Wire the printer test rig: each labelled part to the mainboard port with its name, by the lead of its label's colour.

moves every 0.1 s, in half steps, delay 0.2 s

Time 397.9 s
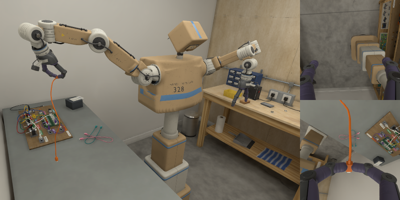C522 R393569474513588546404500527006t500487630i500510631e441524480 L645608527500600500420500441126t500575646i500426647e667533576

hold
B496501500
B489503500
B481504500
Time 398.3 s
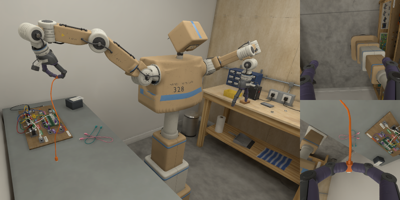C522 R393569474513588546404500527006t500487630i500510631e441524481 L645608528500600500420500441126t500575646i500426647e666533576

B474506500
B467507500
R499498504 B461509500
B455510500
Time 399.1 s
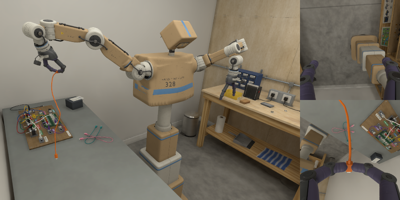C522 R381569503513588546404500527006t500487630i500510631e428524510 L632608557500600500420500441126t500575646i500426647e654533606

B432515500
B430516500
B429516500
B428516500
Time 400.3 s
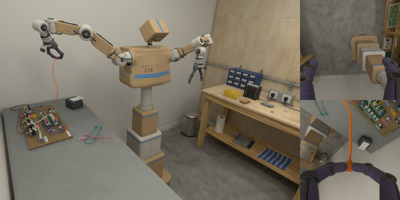C522 R345569586513588546404500527006t500487630i500510631e393524591 L596608640500600500420500441126t500575646i500426647e618533687

B447512500
B451511500
B457510500
B464509500
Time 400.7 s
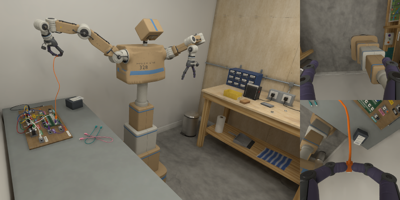C522 R335569607513588546404500527006t500487630i500510631e383524613 L587608661500600500420500440126t500575646i500426647e609533709

B470507500
B477505500
B483503500
B491502500
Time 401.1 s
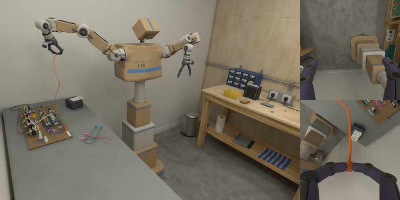C522 R330569619513588546404500527006t500487630i500510631e378524625 L581608674500600500420500440126t500575646i500426647e603533721

hold
hold
hold
hold
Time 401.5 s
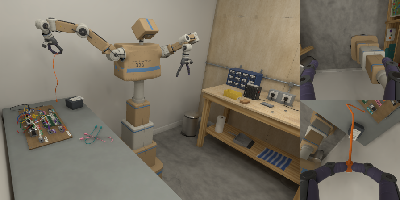C522 R329569621513588546404500527006t500487630i500510631e377524627 L580608675500600500420500441126t500575646i500426647e602533723

hold
hold
hold
Rt500515491i500475480
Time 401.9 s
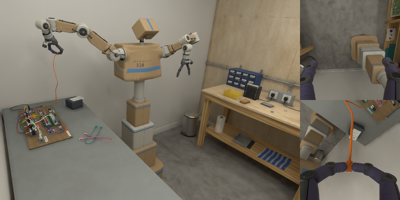C522 R329569621513588546404500527006t500487630i500510631e377524627 L581608675500600500420500441126t500575646i500426647e602533724

hold
hold
hold
hold
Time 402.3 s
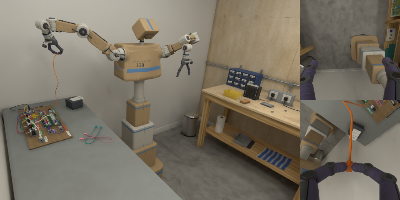C522 R329569621513588546404500527006t500487630i500510631e377524627 L581608675500600500420500440126t500575646i500426647e602533724

hold
hold
hold
hold
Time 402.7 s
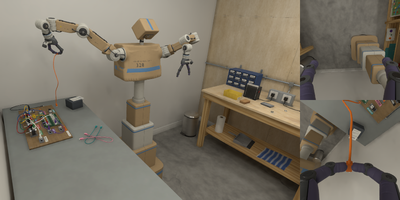C522 R329569621513588546404500527006t500487630i500510631e377524627 L581608675500600500420500441126t500575646i500426647e602533724

hold
hold
hold
hold
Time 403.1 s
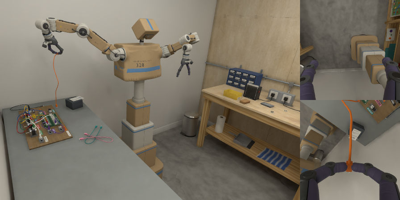C522 R329569621513588546404500527006t500487630i500510631e377524627 L581608675500600500420500441126t500575646i500426647e602533724

hold
hold
hold
hold
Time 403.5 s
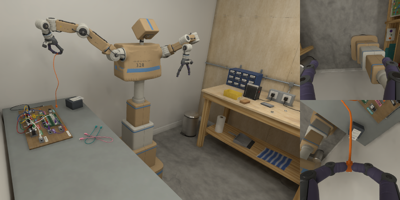C522 R329569621513588546404500527006t500487630i500510631e377524627 L581608675500600500420500441126t500575646i500426647e602533724

hold
hold
hold
hold
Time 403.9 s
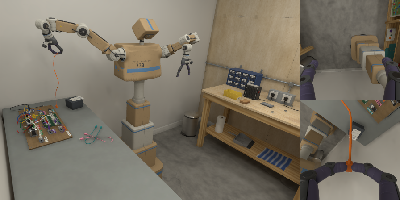C522 R329569621513588546404500527006t500487630i500510631e377524627 L581608675500600500420500441126t500575646i500426647e602533724

hold
hold
hold
hold
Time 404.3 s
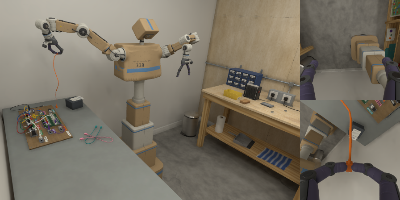C522 R329569621513588546404500527006t500487630i500510631e377524627 L581608675500600500420500441126t500575646i500426647e602533724

hold
hold
R501498502
R504506501499498498500
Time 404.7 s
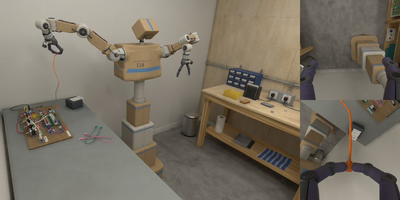C522 R329569621513588546404500527006t500487630i500510631e377524627 L581608675500600500420500441126t500575646i500426647e602533724

R510518500497494495500e510494492
R521536497496488491500e520488486
R535552492494482484500e518488484
R551566492492476475500
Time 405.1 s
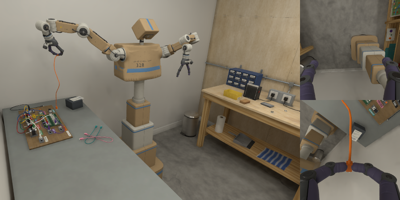C522 R331574620514588546403503522006t500487630i500510631e379523626 L581608675500600500420500441126t500575646i500426647e602533724

R565576496490472467500
R580576503487468460500
R584574511483464459500
R573574512478464466500
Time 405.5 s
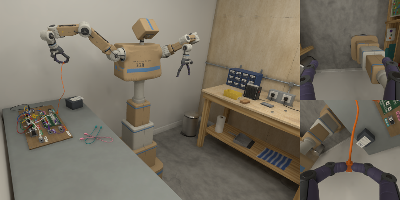C522 R345589618524586544403526502006t500487630i500510631e382522622 L581608675500600500420500440126t500575646i500426647e602533724

R556574508471464476500e540522430
R522576501466464489500e542526430
R493580496462466503500e529534439
R476582496458470510500
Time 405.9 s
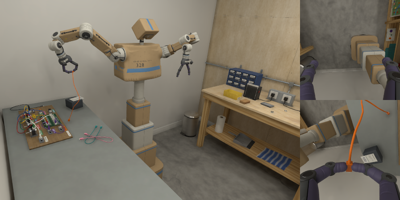C522 R356606619529589535413540470006t500487630i500510631e390526609 L581608675500600500420500441126t500575646i500426647e602533724

R474586498457476514500
R472582495459490517500
R468578488460502521500e477536494
R455566472461510523500e470532503
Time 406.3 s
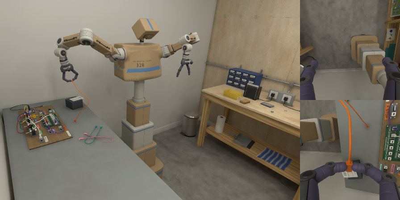C522 R351624617517598512417521448006t500487630i500510631e390534602 L580608675500600500420500441126t500575646i500426647e602533724

R442554459463514526500
R434544451461514525500
R430538450460516527500
R433536453460518527500
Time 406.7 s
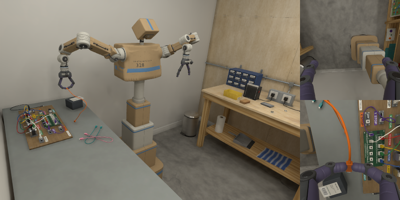C522 R339637608500599485412493453006t500487630i500510631e383540604 L581608675500600500420500441126t500575646i500426647e602533724

R438536458461518525500
R445536466461520523500
R448536471459524523500
R453538474458526520500
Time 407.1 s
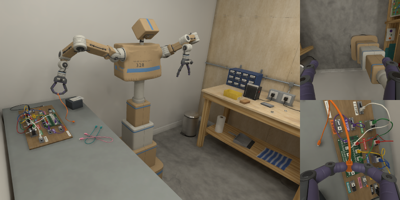C522 R326646599480590461410467470006t500487630i500510631e375547608 L581608675500600500420500441126t500575646i500426647e602533724

R457538475459530517500
R464538479458532512500
R467538482454536509500
R474536487453536505500
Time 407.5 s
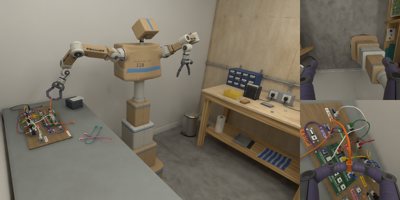C522 R316654593461573444412452500006t500487630i500510631e369560611 L581608675500600500420500441126t500575646i500426647e602533724

R479536493452538503500
R486536499449540498500
R493534504448538493500
R501540511445538490500
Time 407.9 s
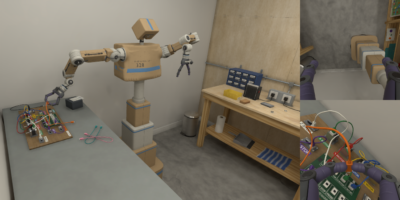C522 R311661591443552436418457538006t500487630i500510631e367575614 L581608675500600500420500441126t500575646i500426647e602533724

R510548517445536490500
R521558524447532491500
R524562527452528492500
R519564523466520496500
